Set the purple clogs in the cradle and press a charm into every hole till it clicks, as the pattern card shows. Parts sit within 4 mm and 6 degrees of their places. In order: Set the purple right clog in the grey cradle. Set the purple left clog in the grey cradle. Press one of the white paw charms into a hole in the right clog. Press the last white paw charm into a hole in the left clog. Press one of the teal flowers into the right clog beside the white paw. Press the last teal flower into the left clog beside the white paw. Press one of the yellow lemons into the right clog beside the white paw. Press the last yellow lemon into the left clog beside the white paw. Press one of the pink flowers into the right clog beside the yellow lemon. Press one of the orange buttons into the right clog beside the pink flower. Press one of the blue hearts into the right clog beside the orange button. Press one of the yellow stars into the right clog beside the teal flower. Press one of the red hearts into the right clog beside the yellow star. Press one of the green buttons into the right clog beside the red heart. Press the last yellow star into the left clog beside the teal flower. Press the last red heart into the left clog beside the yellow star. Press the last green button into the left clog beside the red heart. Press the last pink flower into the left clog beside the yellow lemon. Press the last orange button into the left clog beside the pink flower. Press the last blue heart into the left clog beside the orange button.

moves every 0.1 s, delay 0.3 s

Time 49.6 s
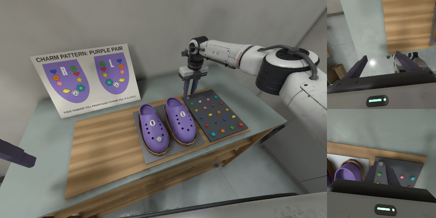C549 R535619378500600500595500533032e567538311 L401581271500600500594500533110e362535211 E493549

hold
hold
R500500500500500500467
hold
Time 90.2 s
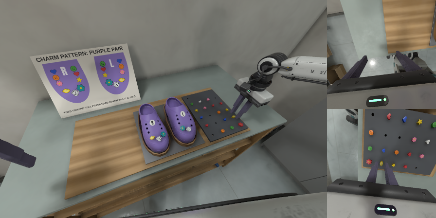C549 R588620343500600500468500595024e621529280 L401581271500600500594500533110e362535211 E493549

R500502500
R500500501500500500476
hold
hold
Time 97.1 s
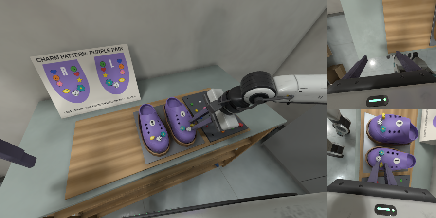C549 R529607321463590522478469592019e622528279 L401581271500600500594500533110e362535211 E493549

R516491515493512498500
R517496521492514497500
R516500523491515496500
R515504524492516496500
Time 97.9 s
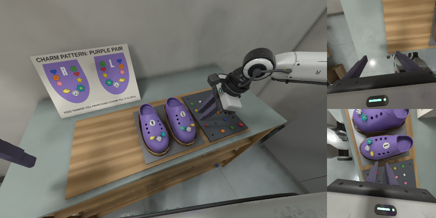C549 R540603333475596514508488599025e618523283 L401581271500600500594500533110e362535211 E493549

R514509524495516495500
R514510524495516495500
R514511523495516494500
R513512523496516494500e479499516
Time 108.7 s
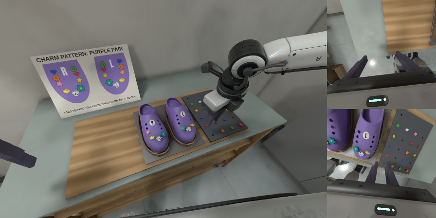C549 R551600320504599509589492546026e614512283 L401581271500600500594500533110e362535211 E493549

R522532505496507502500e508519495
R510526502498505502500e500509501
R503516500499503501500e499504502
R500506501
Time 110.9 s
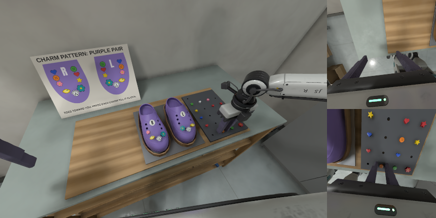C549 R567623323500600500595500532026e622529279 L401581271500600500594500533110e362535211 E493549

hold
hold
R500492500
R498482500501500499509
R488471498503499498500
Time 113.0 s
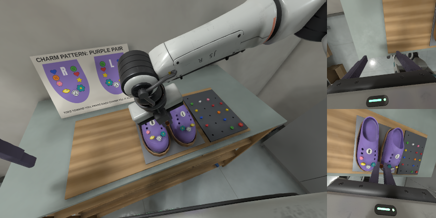C549 R499592313522593529590469532014e559506305 L401581271500600500594500533110e362535211 E493549

R478510502504499499500
R490509503
R498505502
R501502501500500500500
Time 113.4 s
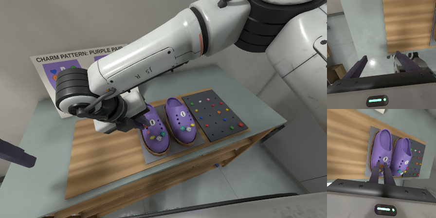C549 R481595312526590536587462531014e535509302 L401581271500600500594500533110e362535211 E493549

hold
hold
hold
hold
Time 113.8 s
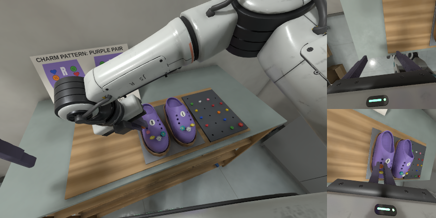C549 R480597313526589537587462531014e532510301 L401581271500600500594500533110e362535211 E493549

R501506502500500500490
R502511504
R503512505
R503512505
R503511504500499500500
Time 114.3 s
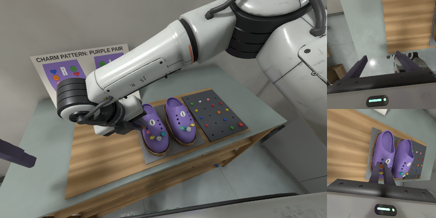C549 R480599314526589537587462531013e532512302 L401581271500600500594500533110e362535211 E493549

R503509504
R501506502
hold
hold
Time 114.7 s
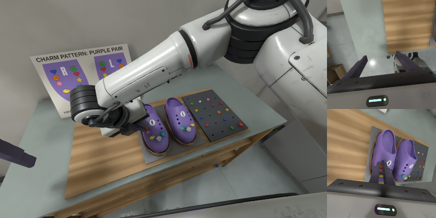C549 R482603316526589537587462531013e532514303 L401581271500600500594500533110e362535211 E493549

R502507503
R503511504
R503511504
R502509504
R500502501e500497499
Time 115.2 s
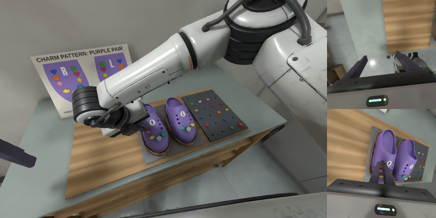C549 R482604316526589537587461531013e532514304 L401581271500600500594500533110e362535211 E493549

R499496498
R498494498
hold
hold
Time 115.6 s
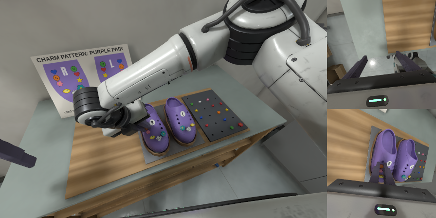C549 R482604316526589537587461531013e532514303 L401581271500600500594500533110e362535211 E493549

hold
hold
R500499499
hold
hold
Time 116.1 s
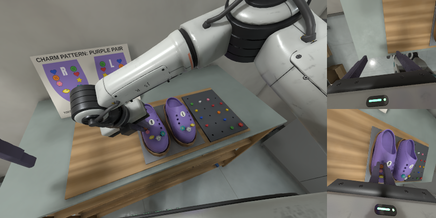C549 R481603315526589537587462531013e532513302 L401581271500600500594500533110e362535211 E493549

hold
R501503502
R502506504500501500500
R502504503
R501502502500500500510
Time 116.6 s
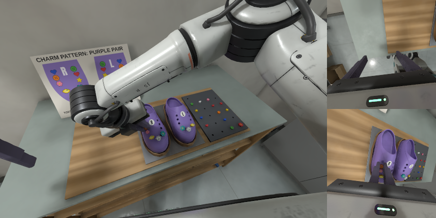C549 R481603315526589537587462532013e532513303 L401581271500600500594500533110e362535211 E493549

R501502502500500500508
hold
R501501502
hold
hold
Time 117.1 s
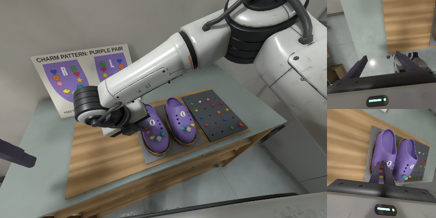C549 R482604316526589537587462531013e532514303 L401581271500600500594500533110e362535211 E493549

hold
hold
hold
R499494497
R499486495499500501503
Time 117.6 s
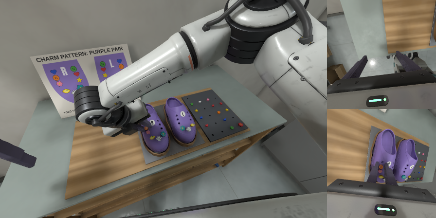C549 R482604316526589537587462531021e533514303 L401581271500600500594500533110e362535211 E493549

R507478498498500502500
R520475504496501503500
R532478511495501504500
R540482516494501504500
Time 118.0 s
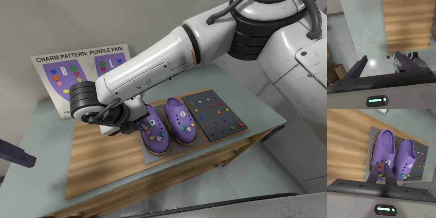C549 R483598315525590536588463531021e536510303 L401581271500600500594500533110e362535211 E493549

R543487518494501504500
R544492520494501504500
R545496520494501504500
R545499520494501504500
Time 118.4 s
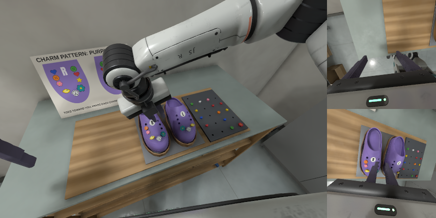C549 R497591320520594529590471533024e553506305 L401581271500600500594500533110e362535211 E493549

R544503521494501503500
R544507521494501503500
R543512521494502504500e538512488
R541517520494502504500
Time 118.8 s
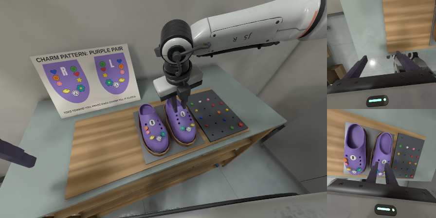C549 R517589329513597520592481534024e578508303 L401581271500600500594500533110e362535211 E493549

R538523518494501504500
R534531516495501504500
R526538513495501503500
R518540509495501503500
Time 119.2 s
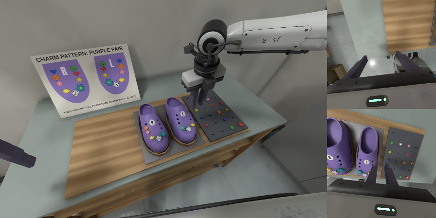C549 R536595338507599510594490533024e596514298 L401581271500600500594500533110e362535211 E493549

R510535504496501503500
R504527501498500502500
R501516500499500501500
R499506500
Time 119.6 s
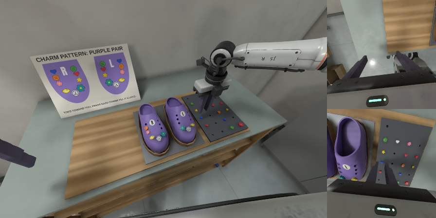C549 R546613343501600501595499532024e603526297 L401581271500600500594500533110e362535211 E493549

R499501500
hold
R500500500
hold
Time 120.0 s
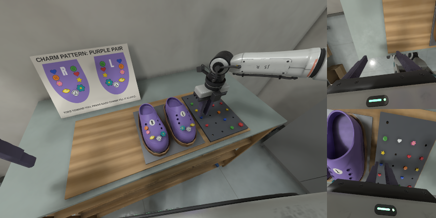C549 R547618343500600500595500532024e602529297 L401581271500600500594500533110e362535211 E493549

hold
R500505500
R500510500
R499512500
R499511499
R500506499
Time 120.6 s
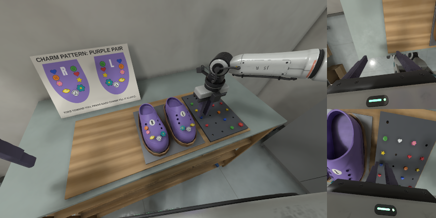C549 R547619343500600500595500532024e602529297 L401581271500600500594500533110e362535211 E493549

hold
hold
R500500500500500500476
hold
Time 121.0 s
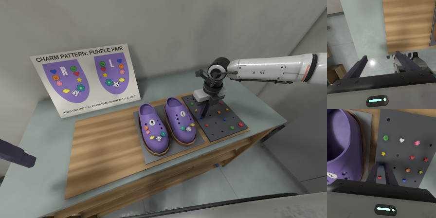C549 R546623343500600500595500532024e602531298 L401581271500600500594500533110e362535211 E493549

hold
hold
hold
hold
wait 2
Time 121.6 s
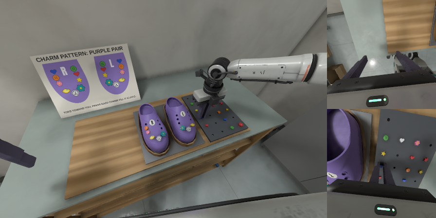C549 R547623343500600500595500532013e602531298 L401581271500600500594500533110e362535211 E493549

R500492501
R500483501501500499509e500488499
R498470499503499498500
R494459497504499496500
R487455495505499495500
R479457492505499495500
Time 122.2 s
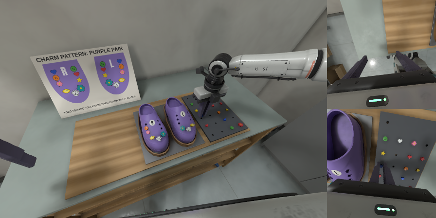C549 R546616343501600502594498533013e602527297 L401581271500600500594500533110e362535211 E493549

R471463489505499495500
R465469486506499495500
R461476484506499495500e465477510
R458482483505499495500
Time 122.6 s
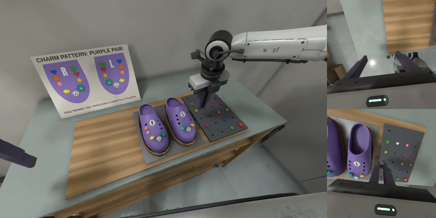C549 R537597340508599511593488534013e597517298 L401581271500600500594500533110e362535211 E493549

R456489483505499495500
R455493482506499495500
R454497482506499495500
R454500482506499496500
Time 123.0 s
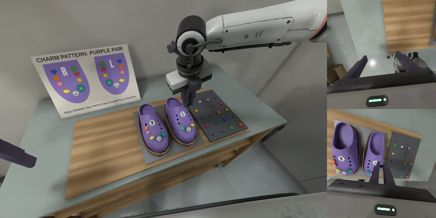C549 R521589333516597519592479534013e585510302 L401581271500600500594500533110e362535211 E493549

R454503482505499496500
R455506482505499496500
R456509483506499496500e442502491
R459511485506498496500
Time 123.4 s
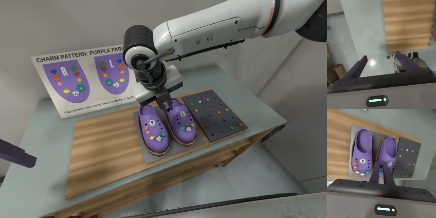C549 R501588325523593528589469532013e562506305 L401581271500600500594500533110e362535211 E493549

R468512489505498497500
R479512494503499498500
R490509498
R498505500
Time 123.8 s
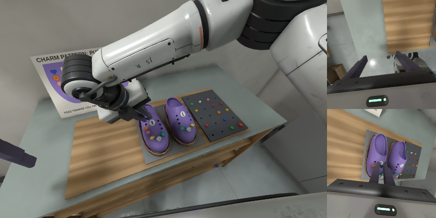C549 R481593318529588536586459531013e532509301 L401581271500600500594500533110e362535211 E493549

hold
hold
hold
hold
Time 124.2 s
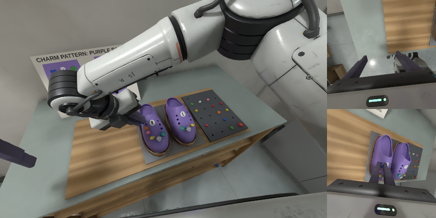C549 R478595317530588537585458531013e529511300 L401581271500600500594500533110e362535211 E493549

hold
R501506502501500500490
R503511504
R503513504
R503512505
R503511505
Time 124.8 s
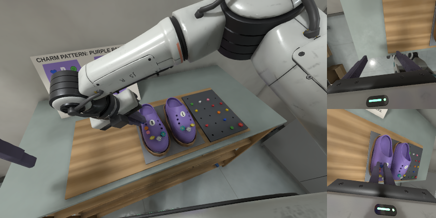C549 R479597318530588538585458530013e529512301 L401581271500600500594500533110e362535211 E493549

R503509504
R502505502
hold
hold
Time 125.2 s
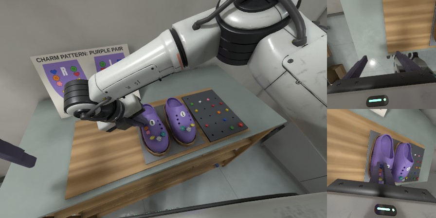C549 R480602320530588538585458530013e529514302 L401581271500600500594500533110e362535211 E493549

R502507503
R503510504
R503511504
R503509504499500500500
R501503501
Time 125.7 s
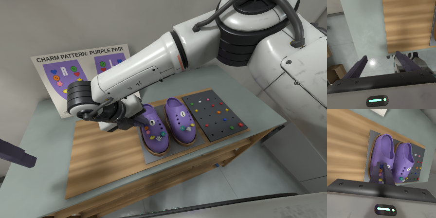C549 R480603320530588538585458530013e529514302 L401581271500600500594500533110e362535211 E493549

R498497498
R498495498
R499496498
R499498499
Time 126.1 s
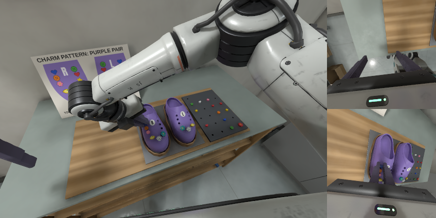C549 R480602320530588537585458530013e529514302 L401581271500600500594500533110e362535211 E493549

hold
hold
hold
hold
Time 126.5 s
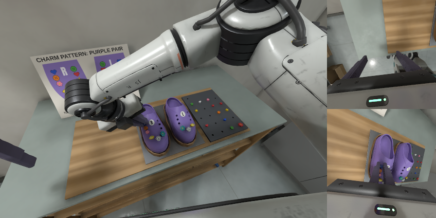C549 R480601319530588537585458530013e529514301 L401581271500600500594500533110e362535211 E493549

R502503502
R503506503
R503504503
R501502502500500499510
R501502502500500499508
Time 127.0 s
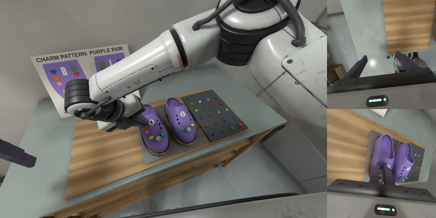C549 R480602320530588537586458530013e529514302 L401581271500600500594500533110e362535211 E493549

hold
hold
hold
hold
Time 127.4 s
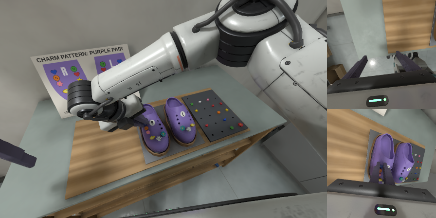C549 R480603320530588537585458531013e529514302 L401581271500600500594500533110e362535211 E493549

hold
hold
R499493498
R498485496499501501504
R506476499498501502500
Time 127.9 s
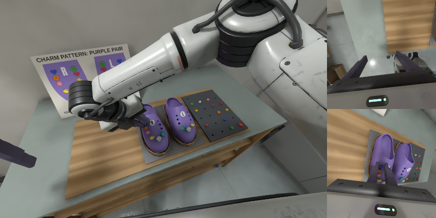C549 R480603320530588537585458530021e529515302 L401581271500600500594500533110e362535211 E493549

R517470505496500503500
R528470512495501504500
R535474518495501505500
R539479521494501505500
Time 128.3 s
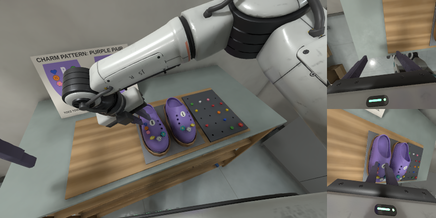C549 R482595320529589535586460531024e532511302 L401581271500600500594500533110e362535211 E493549

R540483522494501504500
R541487523495501504500
R542490524495501504500
R542495525495501504500
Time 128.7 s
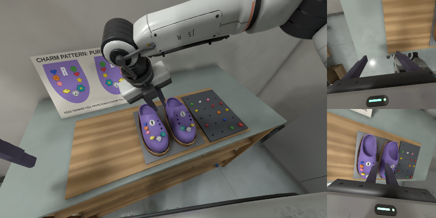C549 R498584328522594527590470533025e554505305 L401581271500600500594500533110e362535211 E493549

R542501525495501503500
R542508525495501503500
R541514524495501504500e531513494
R538521522495501504500
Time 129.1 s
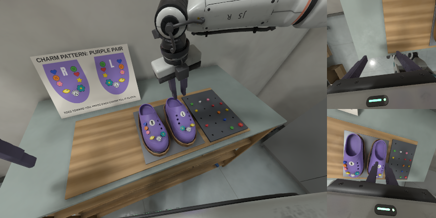C549 R519581340515597519592479534025e580508303 L401581271500600500594500533110e362535211 E493549

R533529520495501504500
R527538516495501504500
R521543512495501504500
R514546508495501504500
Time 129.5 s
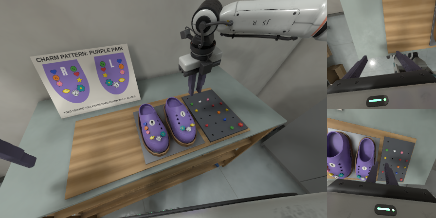C549 R536590350508599510593488534025e592515301 L401581271500600500594500533110e362535211 E493549

R509545505496501504500
R504538502497501503500
R501528500498501502500
R499516500
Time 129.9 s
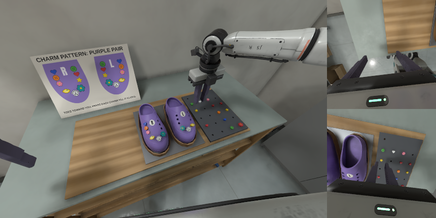C549 R542607354503600503594496533025e595524301 L401581271500600500594500533110e362535211 E493549

R500506500500500501500
R500501500
R500500500
hold
